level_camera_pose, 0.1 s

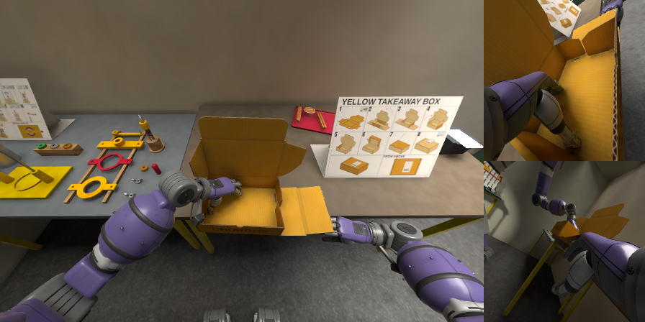R 266 584 162, -63 76 14, -75 -65 16, 62, tips 15 8 124, 21 85 125, 4 86 125, -13 86 122. L -54 525 256, 2 100 4, -80 4 -60, 96, tips 15 14 122, 21 -106 124, 4 -105 125, -13 -106 122. Base. Head -1 50. Camera 1319, 0 76 65, 100 0 0
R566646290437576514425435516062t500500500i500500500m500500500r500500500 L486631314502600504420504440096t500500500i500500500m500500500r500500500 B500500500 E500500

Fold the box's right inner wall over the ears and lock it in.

R562639291437576512425435513063r500501500 L486634313502600503420503440090t500494502m500507502
